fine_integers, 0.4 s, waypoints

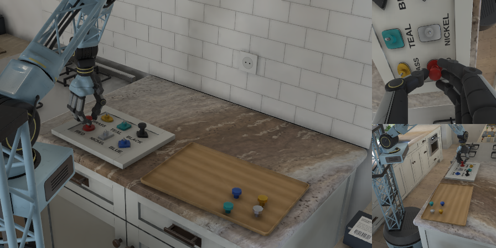R 743 132 984, 0 0 -100, -84 55 0, 27, tips 0 -24 176, 30 16 176, 0 26 179, -30 16 176. Camera -863 -718 1913, 85 25 -47, 29 -96 2
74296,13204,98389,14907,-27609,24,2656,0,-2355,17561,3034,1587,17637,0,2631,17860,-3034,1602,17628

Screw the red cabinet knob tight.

74131,13090,98358,2789,-31229,6,1194,0,-1406,17266,3034,1590,17625,0,1674,17628,-3034,1630,17668
